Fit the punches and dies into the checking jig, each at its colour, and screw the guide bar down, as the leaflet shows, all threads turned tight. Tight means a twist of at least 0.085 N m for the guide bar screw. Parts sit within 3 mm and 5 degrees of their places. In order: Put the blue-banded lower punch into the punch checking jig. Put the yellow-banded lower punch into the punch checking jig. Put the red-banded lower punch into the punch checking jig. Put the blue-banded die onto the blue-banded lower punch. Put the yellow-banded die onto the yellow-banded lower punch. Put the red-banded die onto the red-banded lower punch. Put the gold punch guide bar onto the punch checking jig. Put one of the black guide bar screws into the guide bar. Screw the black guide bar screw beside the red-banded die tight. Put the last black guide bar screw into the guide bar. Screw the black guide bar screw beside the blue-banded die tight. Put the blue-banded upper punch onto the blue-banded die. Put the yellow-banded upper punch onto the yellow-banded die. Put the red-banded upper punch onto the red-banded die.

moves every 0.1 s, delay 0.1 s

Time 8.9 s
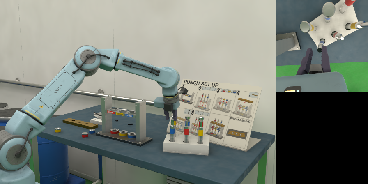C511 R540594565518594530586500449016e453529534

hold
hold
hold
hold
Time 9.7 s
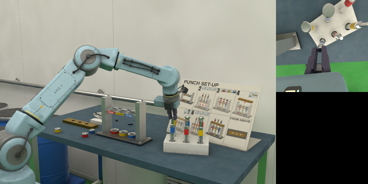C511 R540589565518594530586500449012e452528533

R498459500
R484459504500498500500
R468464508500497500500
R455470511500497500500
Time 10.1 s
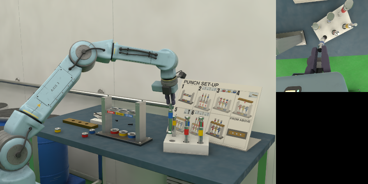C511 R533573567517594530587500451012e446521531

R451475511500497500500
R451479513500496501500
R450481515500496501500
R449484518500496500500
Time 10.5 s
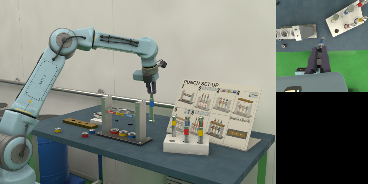C511 R512564572515594531589501455012e429510527

R450485521500496500500
R456486526500497501500
R465488530500497501500
R479492535500496500500
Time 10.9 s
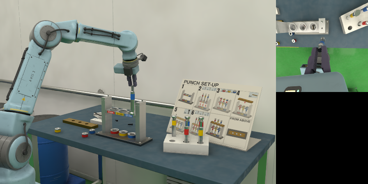C511 R493558582513594531592501460012e417506525

R494496537501496500500
R508502536
R514505531500498500500
R511504518
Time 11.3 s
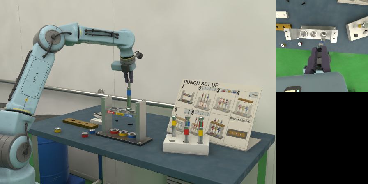C511 R493558596511594532593501463012e419510532

hold
hold
hold
R500505500
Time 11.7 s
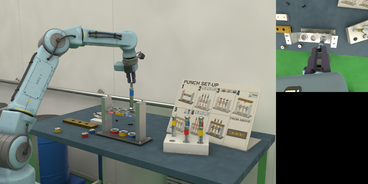C511 R495558599511594532593501464012e422513536

R500510499
R500513500
R500515499
R500527500
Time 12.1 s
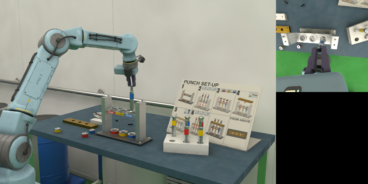C511 R495564599512594532593501464012e422513537

R500539500
R500544500
R500542499
R500534499500500500500
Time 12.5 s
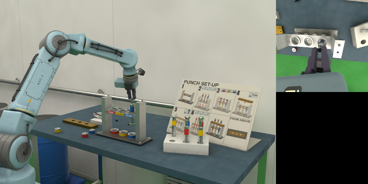C511 R495580599512594532593501464012e422515539

R500525500
R500517500
R500513499
R500506499
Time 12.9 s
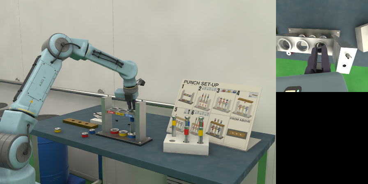C511 R496592599512594532593501464012e424517542

hold
hold
R500500500500500500510
R500500500500500500506
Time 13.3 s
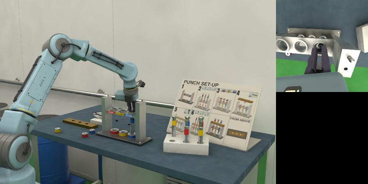C511 R496592599512594532593501464012e424518542

hold
hold
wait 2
R501489499
R501477499
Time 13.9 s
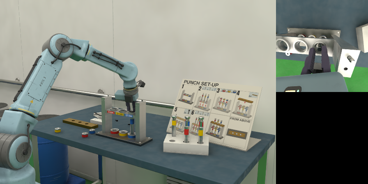C511 R496592599512594532593501464018e424518542

R500467501502502499500
R499464502503504498500
R506465496503504498500
R518472488503504498500
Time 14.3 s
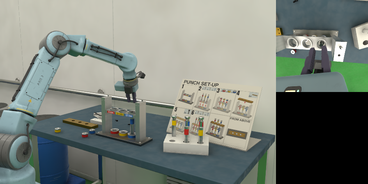C511 R496577599514593535592500461018e421514538

R532484480504504498500
R540493475504504498500
R545501471503505498500
R547505471503505497500
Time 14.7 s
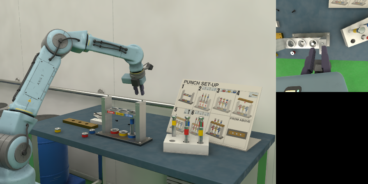C511 R508571591518591538590500456018e427514535

R546508471504504497500
R546510472504504498500
R546511472504504498500
R547512472504504498510
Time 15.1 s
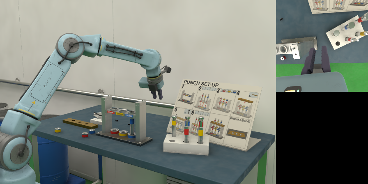C511 R528574579524588541587499450018e439518532

R546511473504505498500
R546512473503505497500
R546512473503504497500
R546512474504504498500
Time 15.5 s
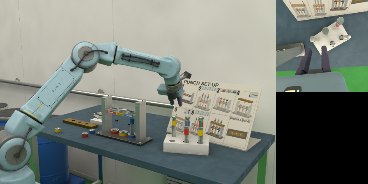C511 R551580566530585544583499444028e458529528

R542511476503504498500
R535509479502503498500
R520504488
R507501497
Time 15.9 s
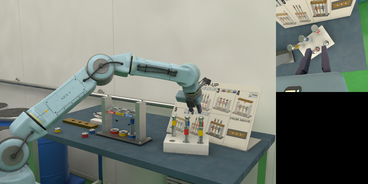C511 R567584557534582546580500440028e470538523

hold
hold
R502510503
R504518507
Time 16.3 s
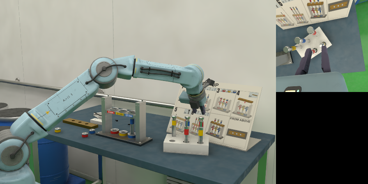C511 R568584557534582546580500440028e470539523

R504522507
R502517504
R501511502
R500506501
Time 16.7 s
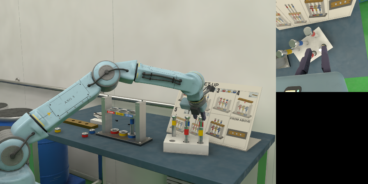C511 R569593559534582546580500440028e472543525

hold
hold
hold
R500500500500500500472
hold
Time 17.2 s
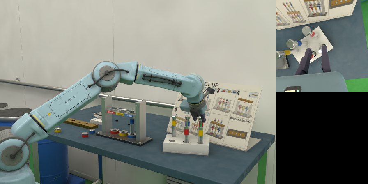C511 R569593559534582546580500440028e472543525

hold
hold
hold
hold
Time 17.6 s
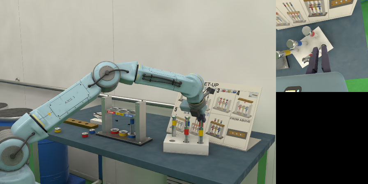C511 R569593559534582546580500440010e472543525

hold
hold
R500490500
R500478500
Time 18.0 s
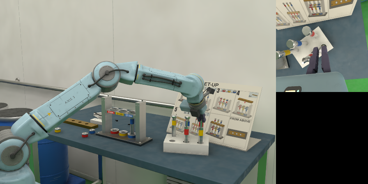C511 R569593559534582546580500440009e472542525

R500464500
R498459499
R489463493501498500500
R478468485501496500500
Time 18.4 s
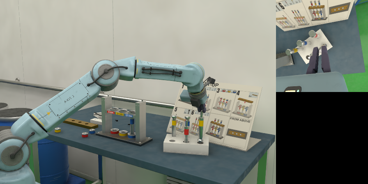C511 R569581559534582546580500440009e471541523

R468474483500496500500
R460479487500495500500
R453483494500495501500
R449484500500495501500
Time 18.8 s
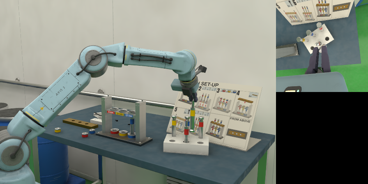C511 R554569552531582548584500446009e455521519

R448487509500495501500
R447489514500495500500
R447490519500495500500
R449491523500495501500
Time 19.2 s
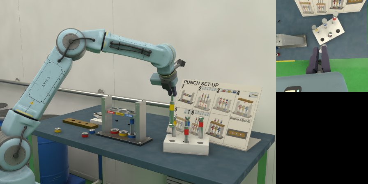C511 R532563556528582550588500452009e436509516

R452492526500495501500
R452491529500495501500
R454491531500495501500
R456491534500495500500
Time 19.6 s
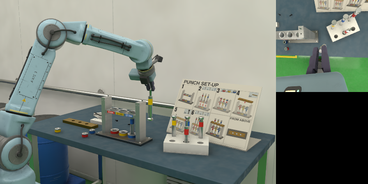C511 R511560567523582552591501458009e422503513

R460491536500496500500
R463492539500496500500
R469494542500495501500
R474495545500495500500
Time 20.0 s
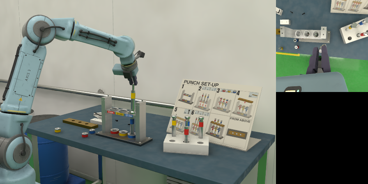C511 R494556583520582554593501464009e415502515

R481499544500495500500
R485502542500495500500
R490504536500496500500
R493505528501497500500
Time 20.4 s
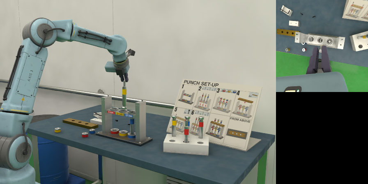C511 R486557602516582554596501471009e415505524

R496503516
hold
hold
hold
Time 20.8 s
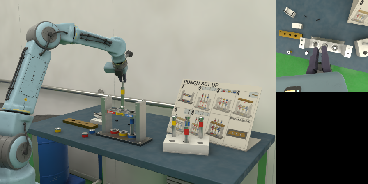C511 R484558608515582555596501473009e416506526

R500504500
R499508500
R499511501
R500512500
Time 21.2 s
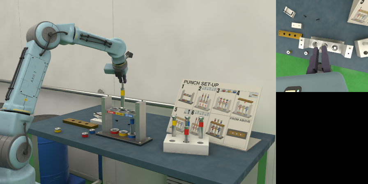C511 R484560608515582555596501473009e416506526

R500519499
R500527499
R500534500
R500537500
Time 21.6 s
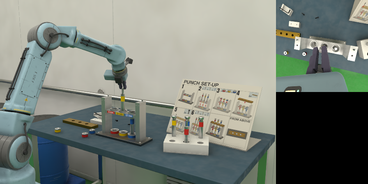C511 R484568608515582556596501473009e417507528

R500537499
R500536499
R500526499
R500515499
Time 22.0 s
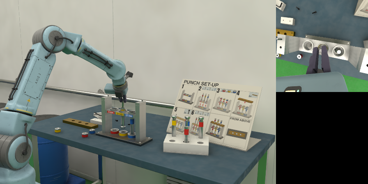C511 R484586608515582556596501473009e421510532

R500511499
R500510500
R499506500
hold
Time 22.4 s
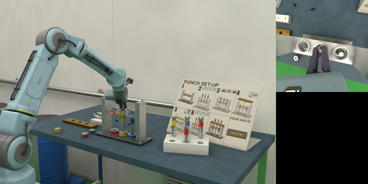C511 R484591608515582555596501473009e422511533

hold
R500499500
R500500500500500500510
R500500500500501500506
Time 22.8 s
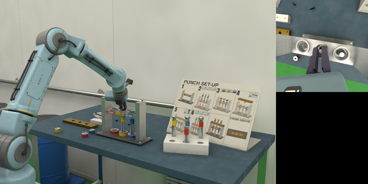C511 R484591608515582555596501473012e422511533

hold
hold
hold
hold
R501489499
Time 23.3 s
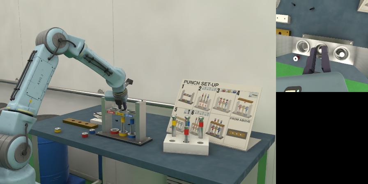C511 R484591608515582555596501472015e422511533

R502479497499500500500
R502479486498501501500
R502486474497503502500
R505491463497505502500
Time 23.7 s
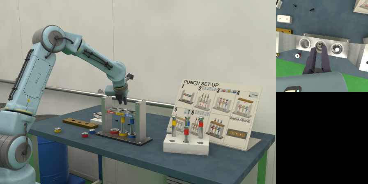C511 R485584602515583553595501470015e419508529

R508494458496505501500
R516497456496505501500
R523498457496505502500
R532500461496505502500
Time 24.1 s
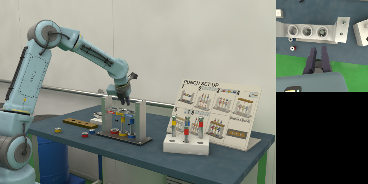C511 R490582586517586548593501464015e418505522

R539501467496505502500
R546502472496505502500
R550502476496505502500
R552503479496505502500
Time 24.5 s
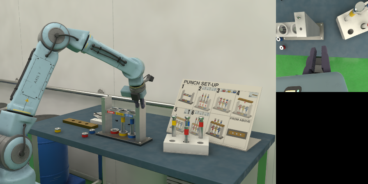C511 R511582571518590541590502456015e430509524

R552503482497505501513
R552503485497505501500
R552503487496505501500
R552504488496505501500
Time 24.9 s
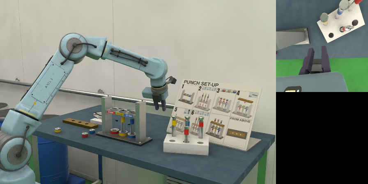C511 R534583564519592534586501449028e447521529

R548503489497505501500
R542503491497504501500
R534503493498503501500
R519501497
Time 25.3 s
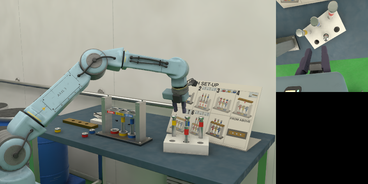C511 R550585561519594529583500445028e459532529

R506500499
hold
hold
R501510502
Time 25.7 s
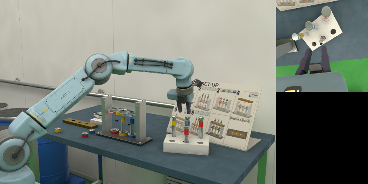C511 R553585560519594529583501444028e464536529

R502518504
R502521504
R501515503
R500510502
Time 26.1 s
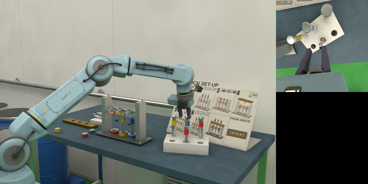C511 R554592562519594529583501444028e465538530

R499506501
hold
hold
hold
R500500500500500500472
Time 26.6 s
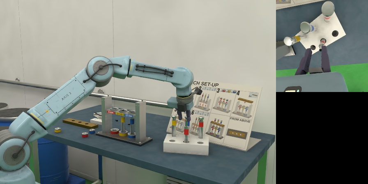C511 R554594562519594529583500444028e465538531

hold
hold
hold
hold
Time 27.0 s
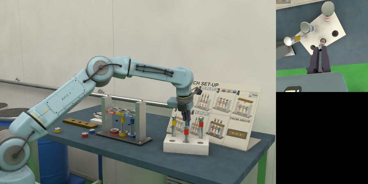C511 R554594562519594529583500444008e465538531

hold
hold
hold
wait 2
R500490500
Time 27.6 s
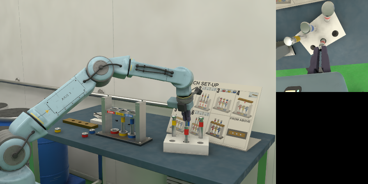C511 R554594562519594529583500444007e465538531

R500478500
R500465499
R498458500
R487461503500498500500
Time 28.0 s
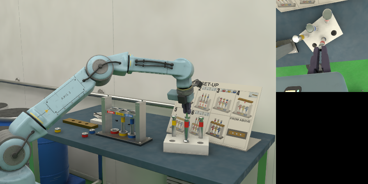C511 R554583562519594528583500444007e465537529

R473469506500495500500
R462475509500494500500
R455479511500494500500
R450482513500494500500
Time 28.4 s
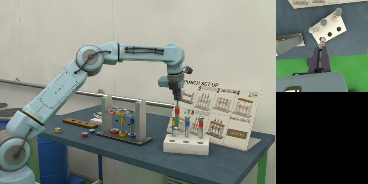C511 R539570565517594530587500451007e451524529

R448485513500494501500
R448487514500495501500
R448488516500495500500
R448489519500494500500
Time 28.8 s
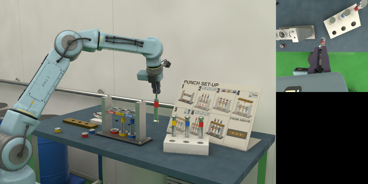C511 R516564571514594531591500458007e433512527

R449490521500494501500
R452489525500494501500
R455489529500494501500
R458490534500494501500
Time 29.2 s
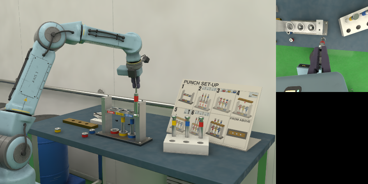C511 R495560582511594532594501466007e420506524

R462490539500494500500
R468491542500495500500
R471493543500495500500
R475498542500494500500
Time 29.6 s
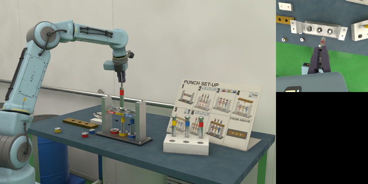C511 R482556597508594533596501473007e415506527

R480501540501494500500
R486504535501495501500
R490506528500497501500
R495504515500498500500
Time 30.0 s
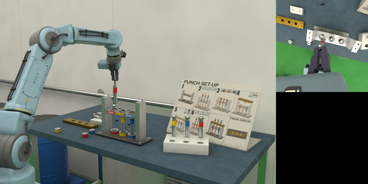C511 R474558613505594534598502481007e415511536

hold
hold
hold
R499504500500500499500
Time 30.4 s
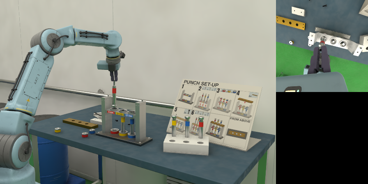C511 R473558616505594534598502482007e415513538

R498508499499500499500
R498510499
R500511499
R501519499
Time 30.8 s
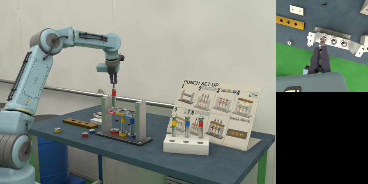C511 R472563615506594533598500482007e414512539

R500527499
R500534500
R500537500
R500538500
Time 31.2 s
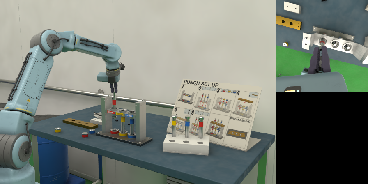C511 R473577616505594533598501482007e414514541

R500535499
R500525499
R501516499
R500511499
